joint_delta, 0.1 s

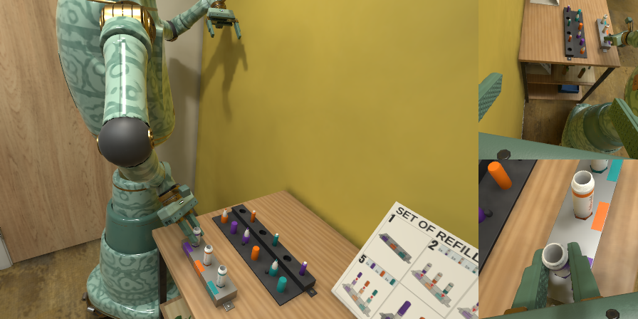R joints 8 64 -85 115 5 -98 -14, 203 -401 65, 53 -46 -71, -65 -76 1, 21. L joints 54 71 -20 119 -87 98 -61, 362 242 564, 16 -75 -64, -98 -18 -3, 110. Torso joints 496. Base. Camera 120 -985 636, 26 85 -46, 97 -23 12

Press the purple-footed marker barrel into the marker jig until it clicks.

R499501501503501497500521 L498501500500500499500500 B500500500
